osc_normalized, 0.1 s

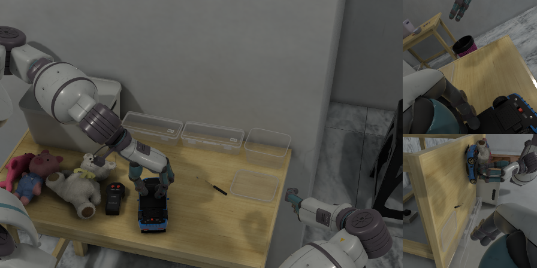R 905 -246 137, 63 59 -50, -69 73 0, 119, tips 21 -14 152, 29 128 154, 6 130 155. L 586 75 68, 1 0 -100, -87 49 -1, 17, tips 22 -39 153, 34 -76 155, 9 -77 154. Camera 67 -1087 1388, 38 65 -66, 86 -50 0

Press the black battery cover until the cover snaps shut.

[0.000, 0.000, 0.000, 0.000, 0.000, 0.000, -1.00, 0.000, 0.000, 0.000, 0.000, 0.000, 0.000, 0.000, 0.000, 0.000, -0.002, -0.004, -0.010, 0.000, 0.000, 0.000, 0.82, 0.000, 0.000, 0.000, 0.000, 0.000, 0.000, 0.000, 0.000, 0.000]
